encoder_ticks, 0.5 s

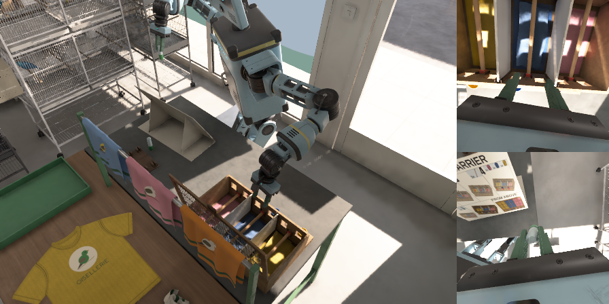R joints 139 67 -107 123 105 -82 20, 396 -283 363, 21 16 -96, 58 -82 0, 21. L joints 87 124 -96 106 93 -60 3, 161 678 163, 15 5 -99, 37 -93 1, 52. Torso joints 496. Base. Camera 515 1390 1242, -20 -67 -72, -96 29 0
3624,2816,829,3450,3242,1119,2273,21,3038,3454,951,3251,3109,1369,2081,52,496,0,0,2048

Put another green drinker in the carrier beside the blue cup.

3623,2816,828,3451,3241,1120,2272,17,3028,3354,1006,3356,3037,1342,2228,49,497,0,0,2048
